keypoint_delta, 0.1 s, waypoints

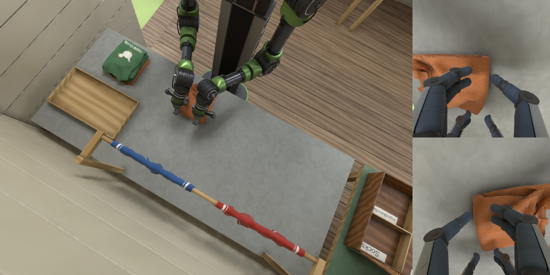R -82 1087 440, 4 100 6, 49 -7 87, 33, tips 0 -25 145, 12 24 147, -12 24 147. L 21 1087 385, 3 100 6, -49 7 -87, 33, tips 0 25 145, 12 -24 146, -12 -25 146. Base. Camera 1157, 5 97 24, 100 -5 0

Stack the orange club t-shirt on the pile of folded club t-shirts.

R501511499497500496502500504t500500500i500500500m500500500 L500512499t500500500i500500500m500501500 B500500500
